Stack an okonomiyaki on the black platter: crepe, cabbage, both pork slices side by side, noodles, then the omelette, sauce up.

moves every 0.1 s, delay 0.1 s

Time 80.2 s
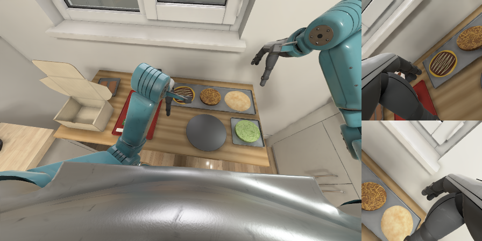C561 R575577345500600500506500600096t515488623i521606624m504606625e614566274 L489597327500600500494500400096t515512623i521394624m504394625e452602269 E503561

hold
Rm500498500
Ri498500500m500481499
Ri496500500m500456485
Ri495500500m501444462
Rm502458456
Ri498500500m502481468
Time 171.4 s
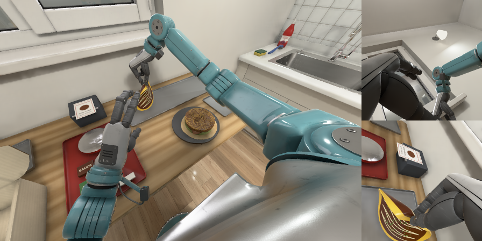C549 R459570369500600500400500510000t515538626i517552626m507544564e534554333 L470558305510520597486597482096t515512623i521394624m504394625e440613198 E466549

R496476500
R498491500
hold
hold
hold
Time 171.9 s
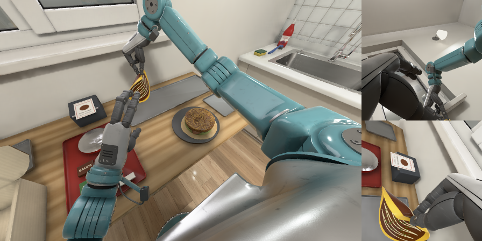C549 R457559369500600500400500510000t515538626i517552626m507545563e531547334 L470558305510520597486597482096t515512623i521394624m504394625e440613198 E466549

hold
hold
hold
R517500485500494500500
R534500470500487500500e534518505
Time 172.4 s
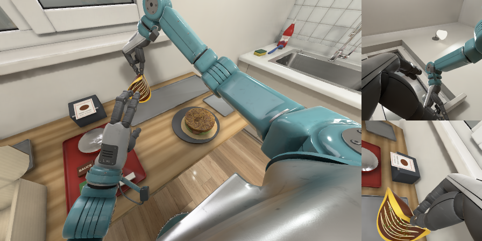C549 R457559369500600500400500510000t515538626i517552626m507545563e531547334 L470558305510520597486597482096t515512623i521394624m504394625e440613198 E466549

R544500464499484500500
R544500463499483500500
R542500463499483500500
R542500463500484499500e541506499
R542500464499485499500e542502497
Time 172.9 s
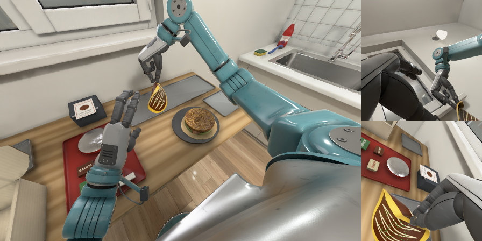C549 R477560352499600500401499484000t515538626i517551626m507545563e549557335 L470558305510520597486597482096t515512623i521394624m504394625e440613198 E466549

R540500466499487499500e542499496
R537501469499489500500e541497494
R534504473499491500500e538499492
R530510482499493500500
R526518492499495499500
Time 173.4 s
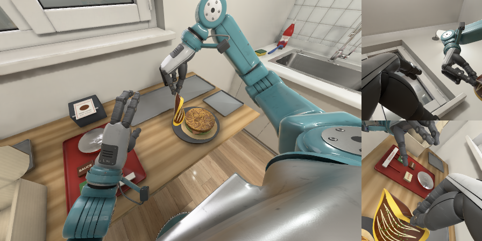C549 R497560336500600501407500463000t515538626i517551626m507545563e571557332 L470558305510520597486597482096t515512623i521394624m504394625e440613198 E466549

R521523500
R519523505
R518522507
R518520508
R517518509
